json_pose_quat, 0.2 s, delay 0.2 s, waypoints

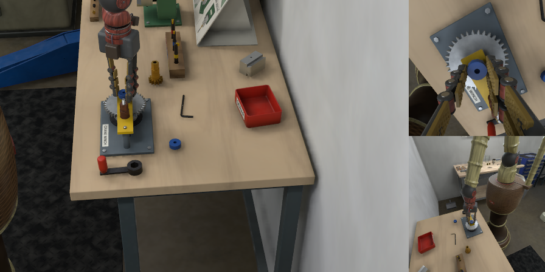R 512 56 102, -1 -1 -100, 70 -71 0, 29. Camera 69 -1293 1181, 34 67 -66, 90 -44 1
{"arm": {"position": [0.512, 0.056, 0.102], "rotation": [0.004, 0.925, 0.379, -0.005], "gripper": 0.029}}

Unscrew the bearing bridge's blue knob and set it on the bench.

{"arm": {"position": [0.512, 0.057, 0.102], "rotation": [-0.001, 0.800, 0.600, -0.002], "gripper": 0.020}}
